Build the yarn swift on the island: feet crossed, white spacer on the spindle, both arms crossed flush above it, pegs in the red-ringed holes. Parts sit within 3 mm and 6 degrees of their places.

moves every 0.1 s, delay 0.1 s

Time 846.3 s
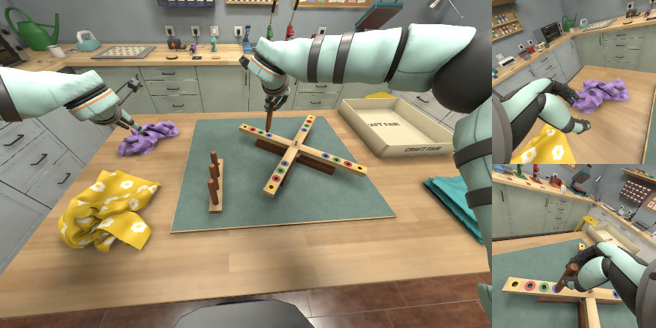C548 R522566372478593529581501558015t513525605i520551605m506553605e570515299 L417572350519590540590500457043t512488605i520433606m505433605e389512263 E495537

R540498521
R540498522
R540498522
R540498522
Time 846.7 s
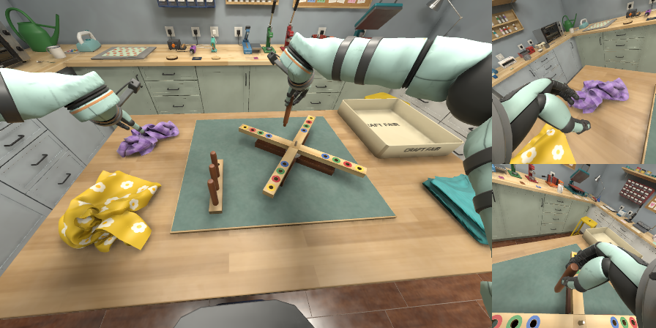C548 R540566382478593529581501558015t513525605i520551605m506553605e579519298 L417572350519590540590500457043t512488605i520433606m505433605e389512263 E495537

R540498521
R540497521
R538498521
R533501518
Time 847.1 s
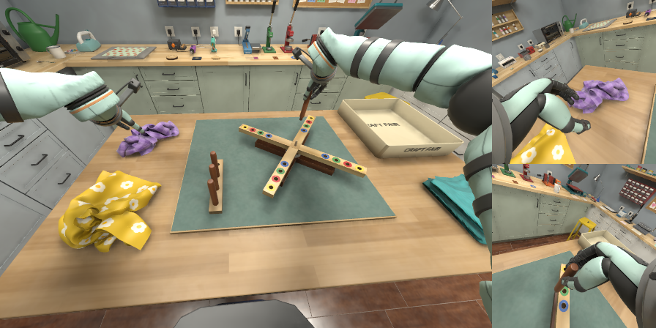C548 R557565393478593529581501558015t513525605i520551605m506553605e583523298 L417572350519590540590500457043t512488605i520433606m505433605e389512263 E495537

R525505513
R514507507
R505507502
R501503499
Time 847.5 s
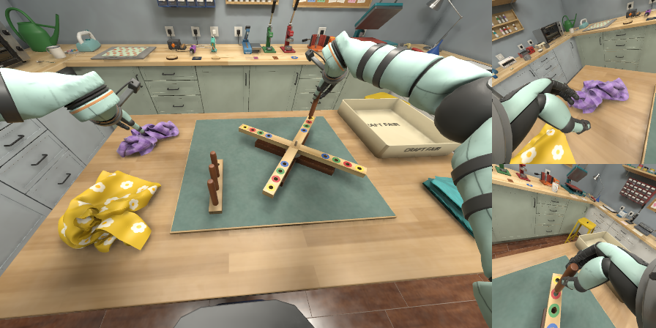C548 R567568398478593529581501558015t513525605i520551605m506553605e582528300 L417572350519590540590500457043t512488605i520433606m505433605e389512263 E495537

hold
hold
R500499498
Rt500501500
hold
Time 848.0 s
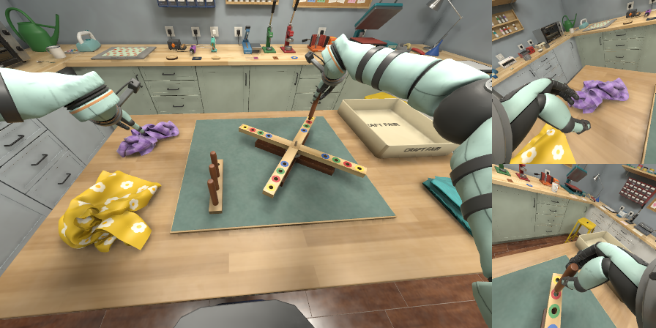C548 R567569398478593530581501558015t513525605i520551605m506553605e583528300 L417572350519590540590500457043t512488605i520433606m505433605e389512263 E495537

R500498498500499500500
hold
R500498498500500500500
hold
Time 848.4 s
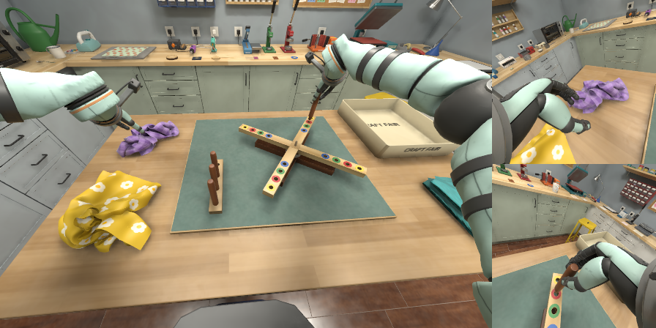C548 R567569398478593529581501559015t513525605i520551605m506553605e583528300 L417572350519590540590500457043t512488605i520433606m505433605e389512263 E495537

hold
R499499496
R499499494
R500498495
R500499496
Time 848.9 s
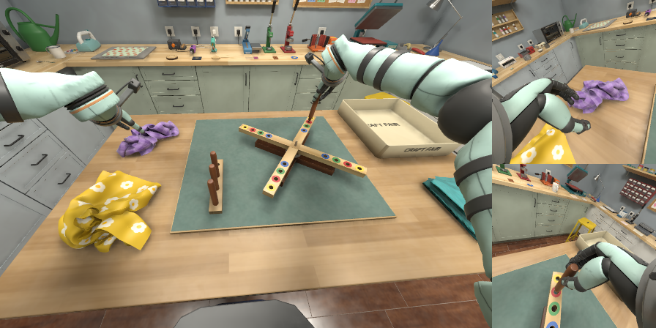C548 R566569397478593530581501559015t513525605i520551605m506553605e584528299 L417572350519590540590500457043t512488605i520433606m505433605e389512263 E495537

R500501497
R500502498
R500503499
R500503499
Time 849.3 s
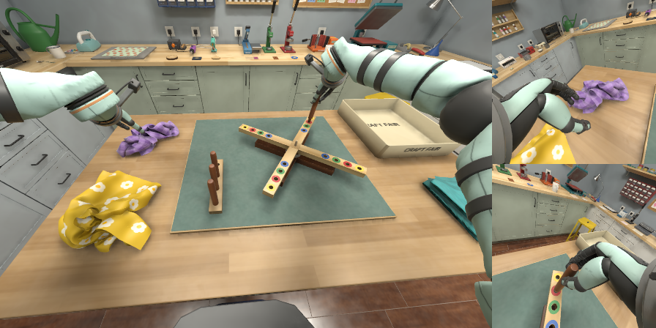C548 R566571397478593529581501559015t513525605i520551605m506553605e584528299 L417572350519590540590500457043t512488605i520433606m505433605e389512263 E495537

R500503498
R500504498499500500500
R501505500498500501500
R501505501497500501500
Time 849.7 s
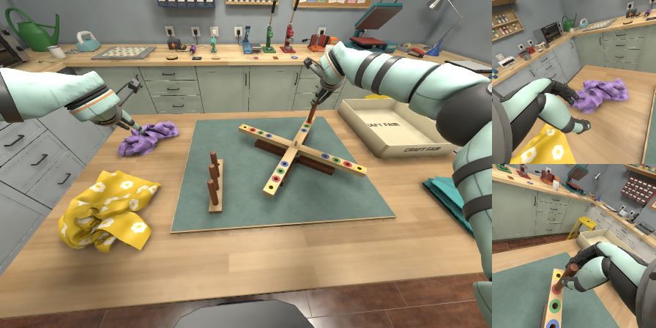C548 R566573397478593528581502559015t513525605i520551605m506553605e584529299 L417572350519590540590500457043t512488605i520433606m505433605e389512263 E495537

R501504501
R500502500499500500500
hold
hold
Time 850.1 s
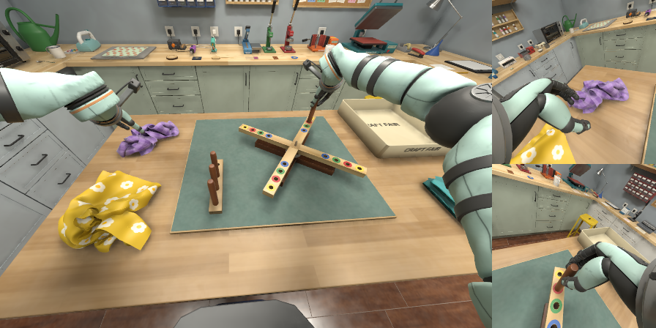C548 R566575398477594526581504559015t513525605i520551605m506553605e582531301 L417572350519590540590500457043t512488605i520433606m505433605e389512263 E495537

R501498498
hold
hold
Rt500501500i500499500
Rt500499500i500501500m500501500
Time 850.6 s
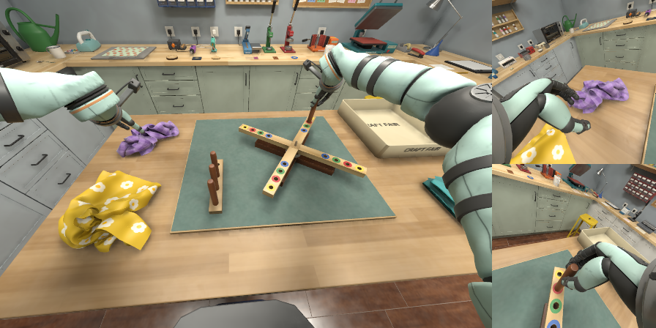C548 R567575398477594526581504559015t513525605i520551605m506553605e582531301 L417572350519590540590500457043t512488605i520433606m505433605e389512263 E495537

Rt500498500i500502500m500502500
Rt500497500i500503500m500503500
Rt500496500i500505500m500504500
Rt500495500i500507500m500506500
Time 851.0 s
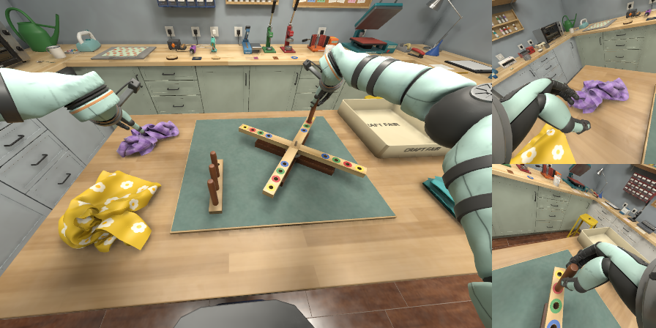C548 R567575398477594526581504559020t513523605i520554605m506555605e582531301 L417572350519590540590500457043t512488605i520433606m505433605e389512263 E495537

Rm500504500
hold
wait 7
R499498498
hold
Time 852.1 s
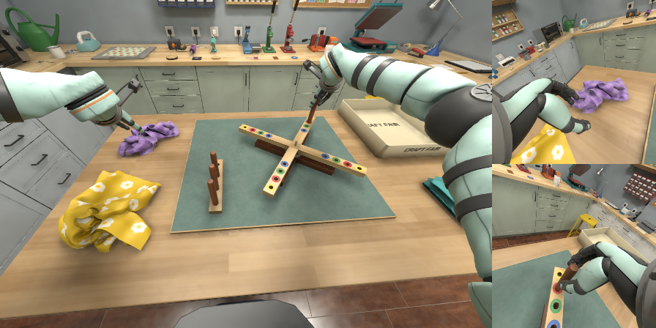C548 R567575398477594526581504559029t513518605i520560605m506560605e582531301 L417572350519590540590500457043t512488605i520433606m505433605e389512263 E495537

hold
hold
R500490498
R500481498
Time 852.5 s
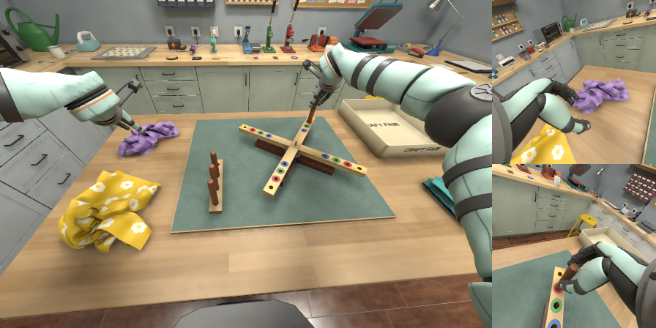C548 R566575398477594526581504559029t513518605i520560605m506560605e582531301 L417572350519590540590500457043t512488605i520433606m505433605e389512263 E495537

R500476498
R499473497
R497469494
R492468489500501500500m500501500
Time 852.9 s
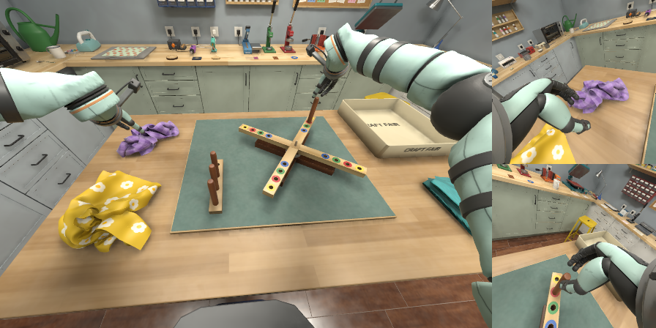C548 R566564397477594526581504559029t513518605i520560605m506560605e580527300 L417572350519590540590500457043t512488605i520433606m505433605e389512263 E495537

R480480478500502500500
R468495466500503500500
R464502460500504500500
R463504459500504500500
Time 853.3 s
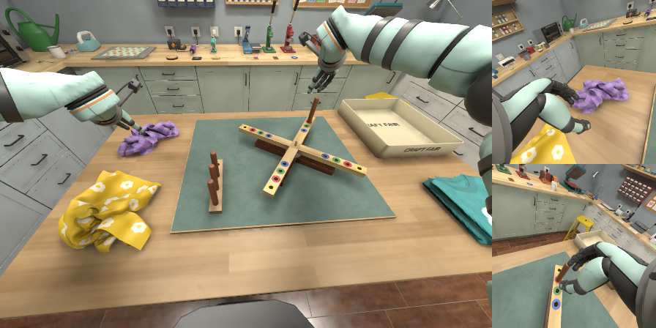C548 R556558387478594527583503556030t513518605i520560605m506561605e583519296 L417572350519590540590500457043t512488605i520433606m505433605e389512263 E495537

R462504460500503500500
R462504460499503500500
R462505460499503500500
R463505460499503500500
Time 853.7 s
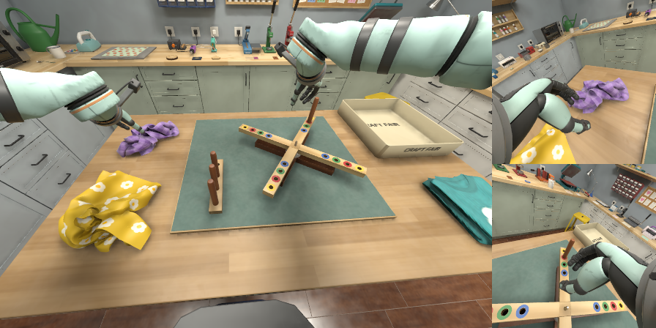C548 R539560369480594529586502551030t513518605i520560605m506561605e583513294 L417572350519590540590500457043t512488605i520433606m505433605e389512263 E495537

R462504460499503500500e482495504
R462504460499504499500
R462505460500504500500
R462505460500503500500
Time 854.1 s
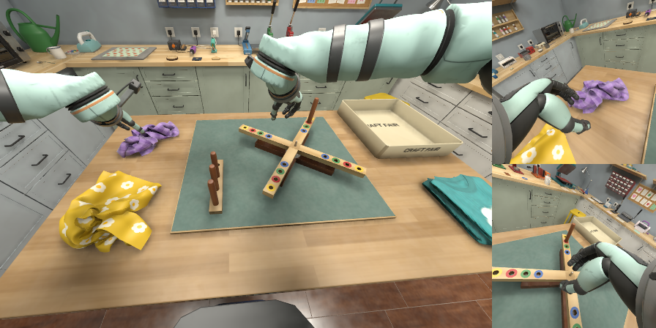C548 R522563353483594530589502546030t513518605i520560605m506561605e576509294 L417573351519590540590500457043t512488605i520433606m505433605e389512264 E495537

R462504460499503500500
R462504460499503500500
R463504460500503500500
R463504460500504500500
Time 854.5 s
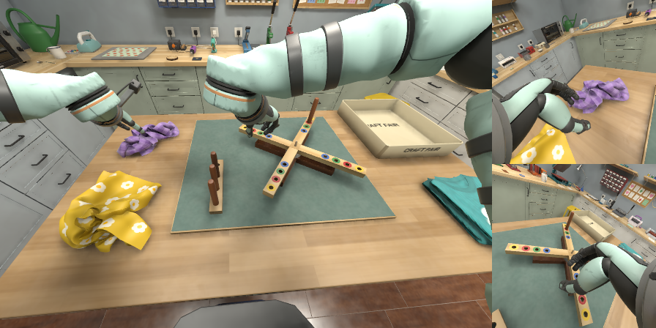C548 R506565335484594531591501542030t513518605i520560605m506561605e563506295 L417573351519590540590500457043t512488605i520433606m505433605e389512264 E495537

R463505460499504500500
R463505461500503500500
R464508462500503500500e459508497
R467512464500503500500
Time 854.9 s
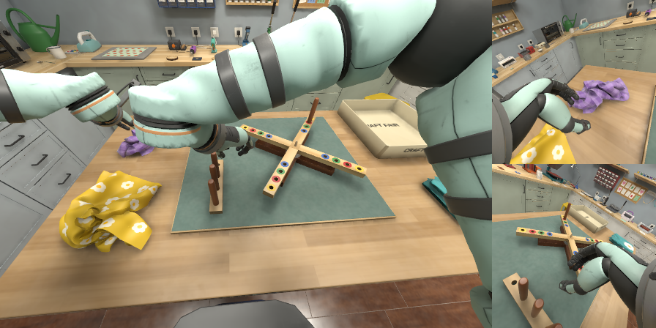C548 R489568318487594533593500537030t513518605i520560605m506561605e545505293 L417573351519590540590500457043t512488605i520433606m505433605e389512264 E495537

R475523472
R485532482500501500500
R494530491
R499521497
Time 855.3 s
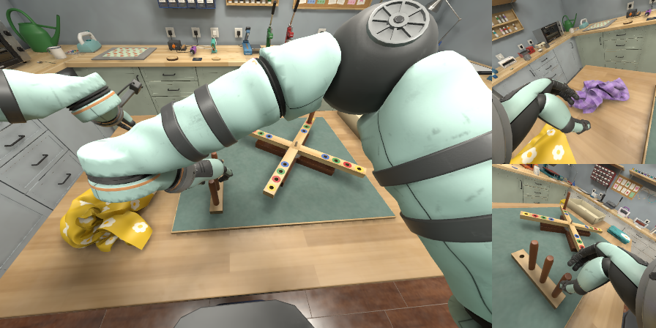C548 R479580308489594533594499534030t513518605i520560605m506561605e530512293 L417573351519590540590500457043t512488605i520433606m505433605e390512264 E495537

R501512499499500501500
R501505499
R501502499
hold
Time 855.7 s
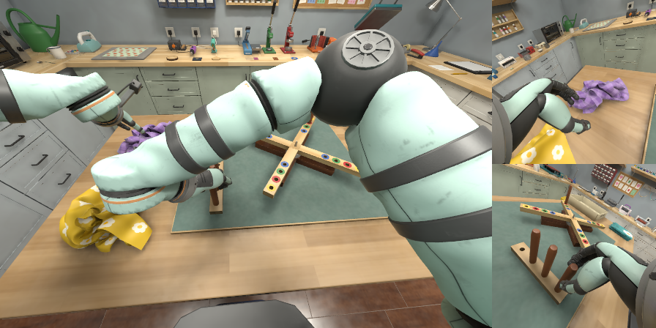C548 R479585307488594532594500534030t513518605i520560605m506561605e528517294 L417573351519590540590500457043t512488605i520433606m505433605e389512264 E495537

R501499499
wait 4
R502499500
hold
hold
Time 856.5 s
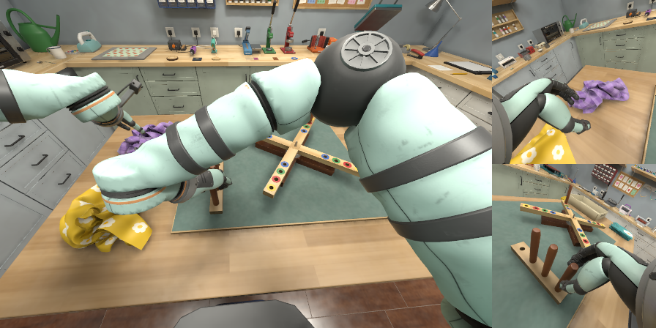C548 R479585308488594532594500534030t513518605i520560605m506561605e528517295 L417573351519590540590500457043t512488605i520433606m505433605e389512264 E495537

hold
R502499499t500507500i500494500m500495500
R503499498501500500500
Rt500506500i500494500m500495500
R501499499t500506500i500494500m500495500
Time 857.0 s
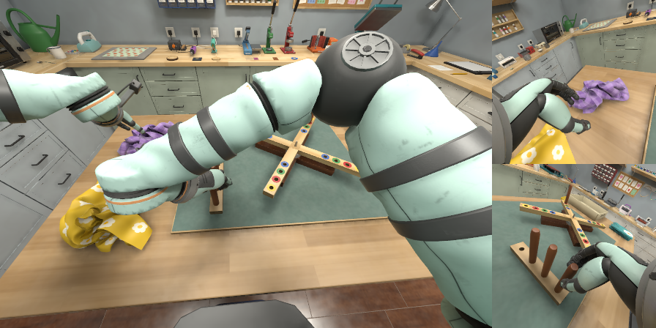C548 R480586308488594533594500534022t513523605i520556606m506557605e529517295 L417573351519590540590500457043t512488605i520433606m505433605e389512264 E495537

Rt500506500i500494500m500495500
Rt500504500m500495500
R501497499t500503499i499498499m500499500
R501490499i499498499
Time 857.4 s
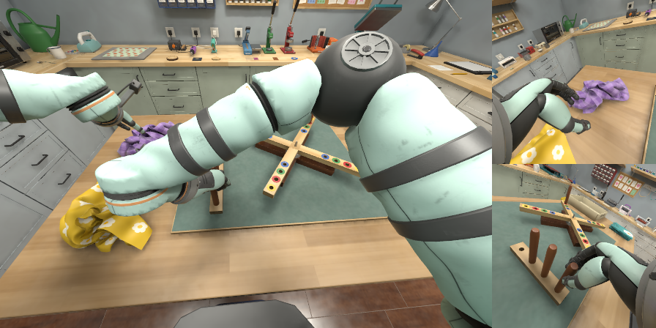C548 R479586308488594533594500534013t513526606i521551606m506552606e528517295 L417573351519590540590500457043t512488605i520433606m505433605e389512264 E495537

R501481499
R502473499e504486495
R504467499e508482494
R513466502e517479495
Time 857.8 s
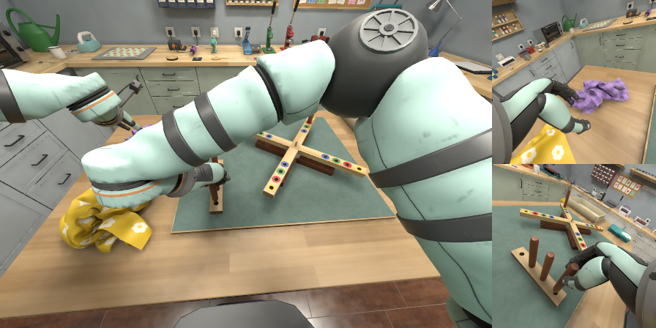C548 R480578308488594533594500534014t513526605i520551606m506553606e530512293 L417573351519590540590500457043t512488605i520433606m505433605e389512264 E495537

R525469506500501500500e527480498
R536482510500502500500
R543493512500503500500
R546498513500503499500
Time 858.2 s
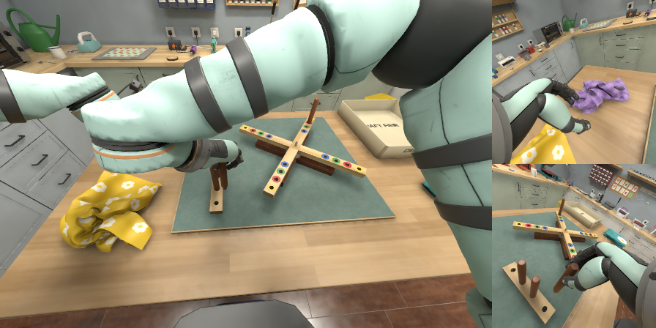C548 R489567311488594533594500533014t512526605i520551606m506553606e541504292 L417573351519590540590500457043t512488605i520433606m505433605e389512264 E495537

R546499513500503499500
R546498512500504500500
R546498511e542502499
R546498512500503499500e541503497
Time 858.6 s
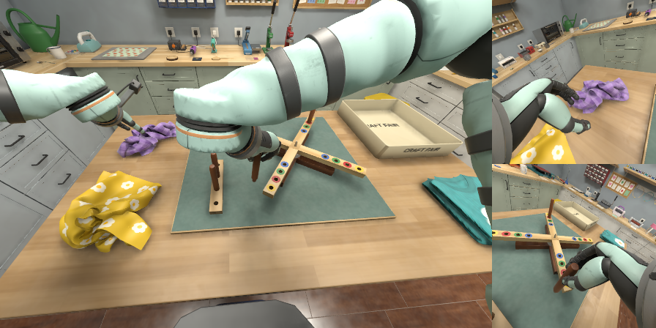C548 R509566317489594534596501529014t512526605i520551606m506553606e560503293 L417573351519590540590500457043t512488605i520433606m505433605e389512264 E495537

R546499512500504499500
R545499512
R545498512500503500500
R545497512500504500500
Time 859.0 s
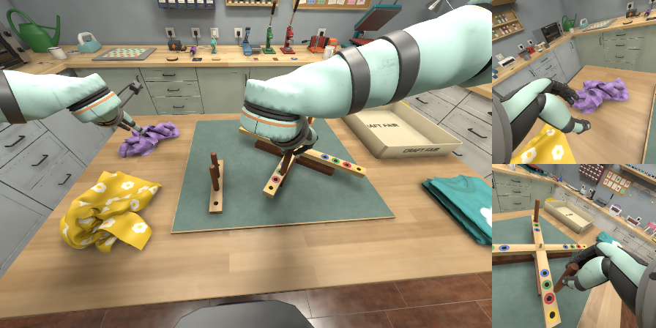C548 R529567323491594534597500525014t512526605i520551606m506553606e579504290 L417573351519590540590500457043t512488605i520433606m505433605e389512264 E495537

R545498512500503499500
R545498512501503499500
R545498512501503499500
R545498512500503499500
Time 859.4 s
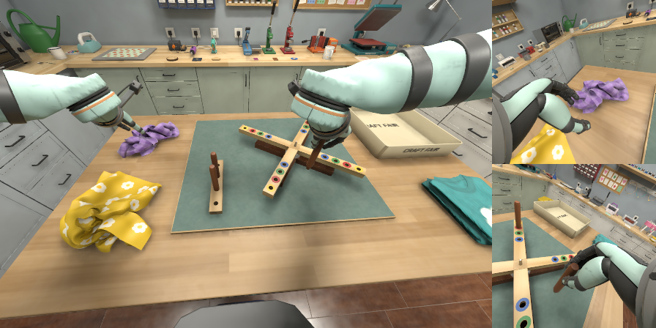C548 R549566329493594534598500520014t512526605i520551606m506553606e595505283 L417573351519590540590500457043t512488605i520433606m505433605e389512264 E495537

R545498512500503500500
R545498513501503500500
R544499512501503499500
R538501510
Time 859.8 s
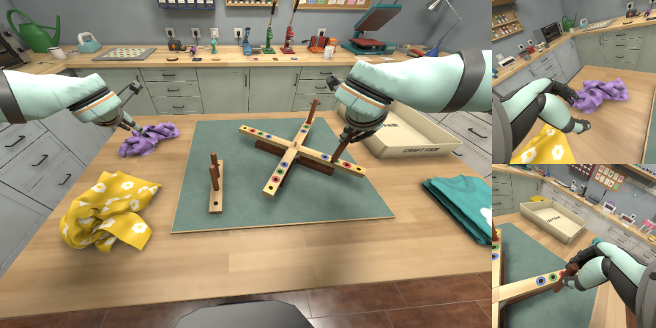C548 R569566335494594535599501516014t512526605i520551606m506553606e607509274 L417573351519590540590500457043t512488605i520433606m505433605e389512264 E495537

R529504507500502500500
R517506504
R506507501
R500504499
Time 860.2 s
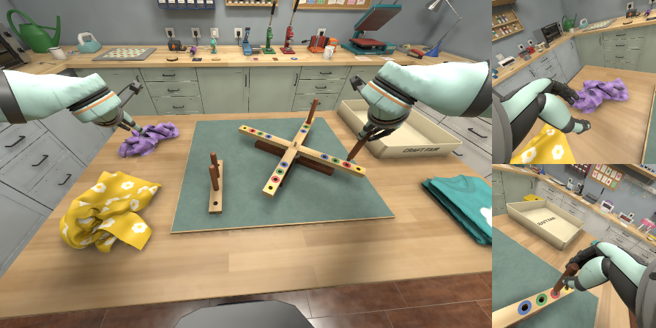C548 R582569339495594535599501513014t512526605i520551606m506553606e613513269 L417573351519590540590500457043t512488605i520433606m505433605e389513264 E495537

hold
hold
hold
R500499499
hold
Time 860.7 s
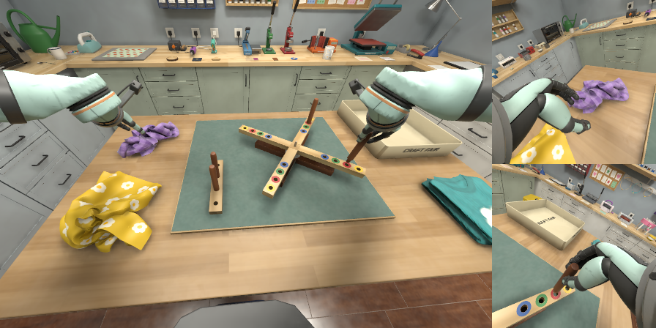C548 R582570339495594535599500513014t512526605i520551606m506553606e613513270 L417573351519590540590500457043t512488605i520433606m505433605e389512264 E495537

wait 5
R500498497
R499498495
R499499495
hold
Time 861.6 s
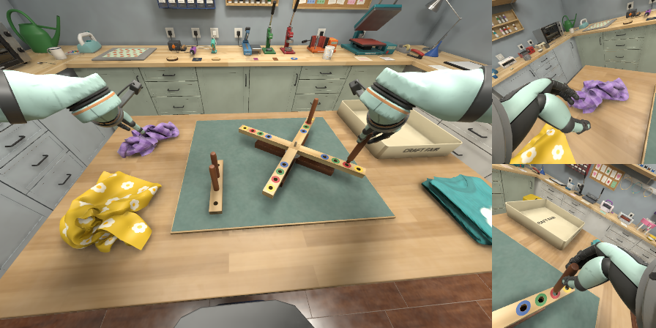C548 R582570338495594535599500513014t512526605i520551606m506553606e614513269 L417573351519590540590500457043t512488605i520433606m505433605e389512264 E495537

R500500498
R500501498
R500502498
R500503499
